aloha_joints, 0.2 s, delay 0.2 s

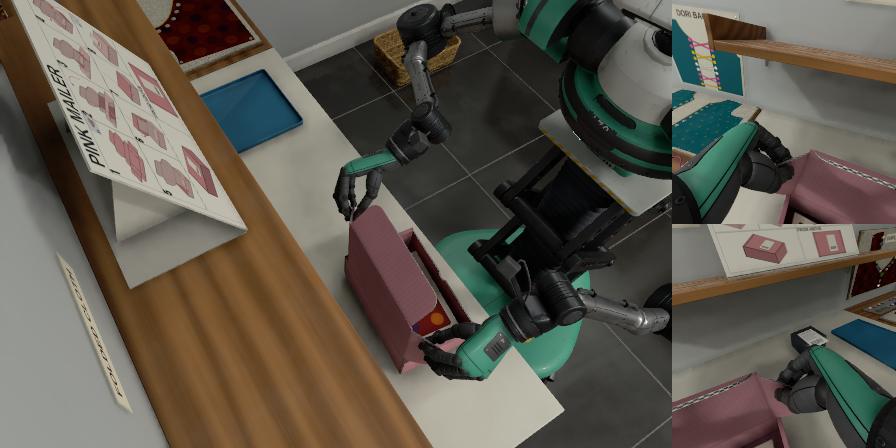R joints 48 49 -51 121 15 -76 118, 562 -143 999, 52 46 -72, 70 -71 4, 0, tips 15 41 124, 20 54 125, 4 54 125, -12 54 122, -28 51 109. L joints 29 24 -17 111 19 -69 72, 598 139 1001, 38 -58 -72, -86 -51 -4, 0, tips 15 -39 124, 21 -52 125, 5 -51 125, -13 -51 122, -27 -49 109. Torso joints 278. Base. Camera 893 297 1884, -28 -43 -86, -84 54 1
[0.505, 0.416, -0.298, 1.944, 0.332, -1.210, 1.250, 0.00, 0.015, -0.039, 0.124, 0.021, -0.052, 0.125, 0.005, -0.051, 0.125, -0.013, -0.051, 0.122, -0.027, -0.049, 0.109, 0.833, 0.859, -0.892, 2.119, 0.257, -1.329, 2.068, 0.00, 0.015, 0.041, 0.124, 0.020, 0.054, 0.125, 0.004, 0.054, 0.125, -0.012, 0.054, 0.122, -0.028, 0.051, 0.109, 0.278, 0.000, 0.000, 0.000]

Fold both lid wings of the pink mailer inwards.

[0.476, 0.267, -0.387, 2.009, -0.099, -1.404, 1.562, 0.00, 0.017, -0.059, 0.116, 0.020, -0.041, 0.120, 0.005, -0.045, 0.122, -0.012, -0.046, 0.120, -0.027, -0.049, 0.109, 0.852, 0.637, -0.953, 2.075, 0.026, -1.706, 2.265, 0.00, 0.017, 0.062, 0.115, 0.020, 0.042, 0.120, 0.004, 0.050, 0.123, -0.011, 0.048, 0.119, -0.028, 0.051, 0.109, 0.278, 0.000, 0.000, 0.000]
